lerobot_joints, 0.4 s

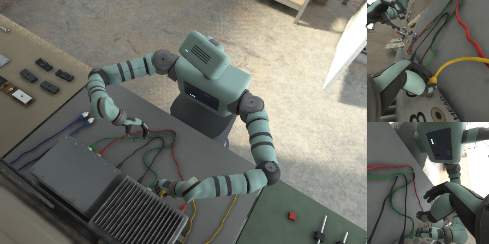R joints 83 59 -36 100 -87 104 54, 483 -98 155, 28 44 -85, -84 54 0, 34, tips 13 16 104, 20 63 105, 5 63 106. L joints 100 61 -77 89 -77 61 102, 594 98 56, 27 -4 -96, 14 99 -1, 11, tips 17 -29 103, 21 -54 106, 6 -53 105. Torso joints 139. Base. Camera 877 270 1141, -49 -22 -85, -54 84 9
{"right_j1.pos": 82.9, "right_j2.pos": 58.7, "right_j3.pos": -35.9, "right_j4.pos": 99.8, "right_j5.pos": -86.5, "right_j6.pos": 104.3, "right_j7.pos": 53.9, "right_grip.pos": 42, "right_thumb_x.pos": 13.0, "right_thumb_y.pos": 16.3, "right_thumb_z.pos": 104.3, "right_index_x.pos": 20.4, "right_index_y.pos": 62.7, "right_index_z.pos": 105.1, "right_middle_x.pos": 5.5, "right_middle_y.pos": 62.7, "right_middle_z.pos": 105.6, "left_j1.pos": 99.8, "left_j2.pos": 61.2, "left_j3.pos": -76.8, "left_j4.pos": 89.4, "left_j5.pos": -77.0, "left_j6.pos": 61.4, "left_j7.pos": 101.7, "left_grip.pos": 14, "left_thumb_x.pos": 16.9, "left_thumb_y.pos": -29.1, "left_thumb_z.pos": 103.5, "left_index_x.pos": 21.3, "left_index_y.pos": -53.7, "left_index_z.pos": 106.0, "left_middle_x.pos": 5.9, "left_middle_y.pos": -52.5, "left_middle_z.pos": 105.2, "t1.pos": 138.6, "forward.pos": 0.0, "left.pos": 0.0, "turn_left.pos": 0.0}

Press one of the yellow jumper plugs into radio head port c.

{"right_j1.pos": 83.1, "right_j2.pos": 58.5, "right_j3.pos": -36.3, "right_j4.pos": 99.0, "right_j5.pos": -86.7, "right_j6.pos": 104.6, "right_j7.pos": 53.3, "right_grip.pos": 42, "right_thumb_x.pos": 12.9, "right_thumb_y.pos": 16.5, "right_thumb_z.pos": 104.3, "right_index_x.pos": 20.4, "right_index_y.pos": 62.7, "right_index_z.pos": 105.1, "right_middle_x.pos": 5.5, "right_middle_y.pos": 62.0, "right_middle_z.pos": 105.6, "left_j1.pos": 99.9, "left_j2.pos": 60.6, "left_j3.pos": -77.0, "left_j4.pos": 88.1, "left_j5.pos": -77.6, "left_j6.pos": 61.0, "left_j7.pos": 101.8, "left_grip.pos": 0, "left_thumb_x.pos": 19.1, "left_thumb_y.pos": -67.1, "left_thumb_z.pos": 78.8, "left_index_x.pos": 16.1, "left_index_y.pos": -28.3, "left_index_z.pos": 94.5, "left_middle_x.pos": 3.7, "left_middle_y.pos": -30.1, "left_middle_z.pos": 93.0, "t1.pos": 138.5, "forward.pos": 0.2, "left.pos": 0.0, "turn_left.pos": 0.0}
